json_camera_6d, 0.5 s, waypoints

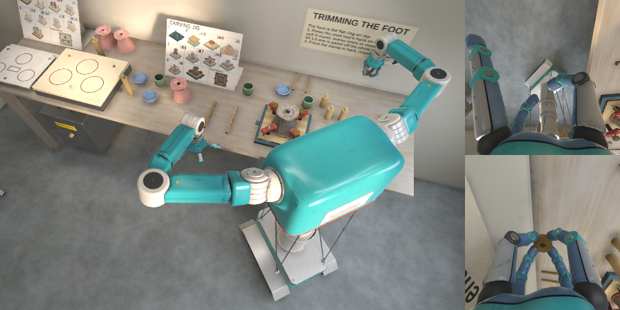R 703 -426 1553, 4 39 92, -88 45 -15, 23, tips 0 -17 123, 18 0 123, 0 19 122, -18 0 123. L -146 -3 1267, -1 52 85, -36 -80 48, 22, tips 0 18 111, 94 0 110, 0 -17 111, -94 0 110. Base. Camera 1256, 0 -52 -86
{"right": {"position": [0.703, -0.426, 1.553], "rotation": [0.475, 0.802, -0.362, -0.879, 0.453, -0.150], "gripper": 0.023, "thumb": [0.000, -0.017, 0.123], "index": [0.018, 0.000, 0.123], "middle": [0.000, 0.019, 0.122], "ring": [-0.018, 0.000, 0.123]}, "left": {"position": [-0.146, -0.003, 1.267], "rotation": [-0.932, 0.303, -0.196, -0.361, -0.798, 0.483], "gripper": 0.022, "thumb": [0.000, 0.018, 0.111], "index": [0.094, 0.000, 0.110], "middle": [0.000, -0.017, 0.111], "ring": [-0.094, 0.000, 0.110]}, "base": [0.000, 0.000, 0.000]}

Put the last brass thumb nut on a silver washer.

{"right": {"position": [0.609, -0.398, 1.494], "rotation": [0.351, 0.848, -0.398, -0.935, 0.343, -0.092], "gripper": 0.008, "thumb": [0.000, -0.006, 0.118], "index": [0.003, 0.000, 0.115], "middle": [0.000, 0.004, 0.115], "ring": [-0.001, 0.000, 0.115]}, "left": {"position": [-0.146, -0.003, 1.267], "rotation": [-0.933, 0.303, -0.196, -0.361, -0.798, 0.483], "gripper": 0.022, "thumb": [0.000, 0.018, 0.111], "index": [0.097, 0.000, 0.108], "middle": [0.000, -0.017, 0.111], "ring": [-0.097, 0.000, 0.108]}, "base": [0.000, 0.000, 0.000]}
